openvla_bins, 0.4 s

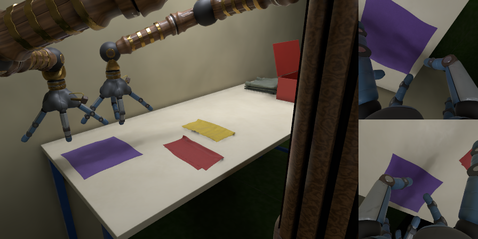R -262 -5 1126, 4 93 37, 45 31 -84, 47, tips 0 -34 179, 146 0 157, 0 33 179, -146 0 157. L -428 56 989, 4 93 37, 44 31 -84, 47, tips 0 33 179, 146 0 158, 0 -34 179, -143 0 160. Base. Camera 533, -4 -93 -36

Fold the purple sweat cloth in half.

129 137 131 128 128 128 62 128 128 128 128 128 128 128 128 128 128 128 128 130 137 133 128 128 128 62 128 128 128 128 128 128 128 128 128 128 128 128 128 128 128
